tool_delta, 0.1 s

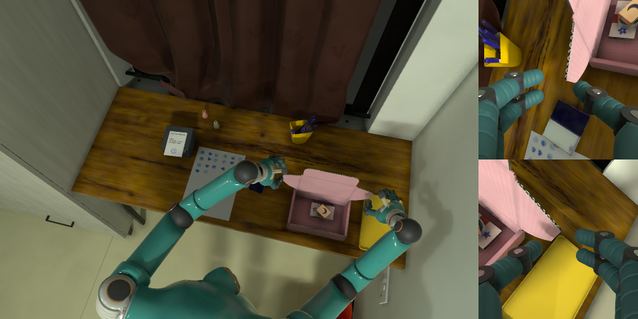R 426 1216 413, -5 75 66, 86 -30 41, 34, tips 0 -25 145, 12 25 146, -12 26 146. L 96 1192 512, 50 80 34, -1 40 -92, 29, tips 0 24 145, 12 -23 146, -12 -23 146. Base. Camera 2242, -4 90 43, 100 4 0

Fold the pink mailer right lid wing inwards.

R512501506513505479497t500502499i500498500m500498500 L500500500500500500501t500501500i500500500m500500500 B500500500
